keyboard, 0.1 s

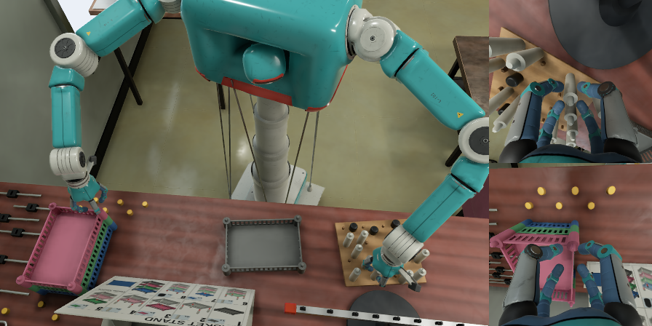R -511 992 495, -8 99 -9, 62 -2 -78, 35, tips 0 -24 123, 24 0 123, 0 24 123, -24 0 123. L 324 1084 310, 0 100 0, -22 0 -98, 32, tips 0 23 123, 22 0 123, 0 -22 123, -22 0 123. Base. Camera 1168, -5 85 53, 100 6 0

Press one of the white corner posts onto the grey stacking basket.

R> x1 L> x11 thumb 0 -8 0 index -8 0 0 middle 0 8 0 ring 8 0 0
